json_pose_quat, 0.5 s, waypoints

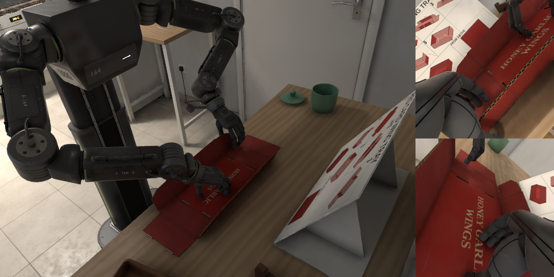R 520 -50 14, 0 1 -100, 41 91 0, 47, tips 14 8 104, 19 68 105, 4 68 105, -10 70 102, -23 72 92. L 437 148 28, 14 -3 -99, -97 18 -14, 49, tips 12 -9 104, 18 -70 106, 3 -70 105, -10 -70 102, -23 -72 92. Base. Camera 956 -490 682, -55 57 -61, 77 63 -10
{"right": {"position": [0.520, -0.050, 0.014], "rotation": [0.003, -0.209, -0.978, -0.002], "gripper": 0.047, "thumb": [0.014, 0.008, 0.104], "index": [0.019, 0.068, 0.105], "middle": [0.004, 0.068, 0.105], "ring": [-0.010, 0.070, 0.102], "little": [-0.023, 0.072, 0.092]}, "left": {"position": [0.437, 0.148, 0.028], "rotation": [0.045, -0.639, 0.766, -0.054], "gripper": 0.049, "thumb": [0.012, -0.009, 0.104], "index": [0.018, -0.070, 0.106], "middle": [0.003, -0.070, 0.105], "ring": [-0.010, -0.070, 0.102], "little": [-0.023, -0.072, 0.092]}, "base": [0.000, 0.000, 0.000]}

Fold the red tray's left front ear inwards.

{"right": {"position": [0.520, -0.053, -0.001], "rotation": [0.003, -0.210, -0.978, 0.003], "gripper": 0.045, "thumb": [0.013, 0.011, 0.105], "index": [0.018, 0.069, 0.106], "middle": [0.004, 0.069, 0.105]}, "left": {"position": [0.484, 0.146, 0.042], "rotation": [0.043, -0.621, 0.780, -0.055], "thumb": [0.012, -0.008, 0.104]}}
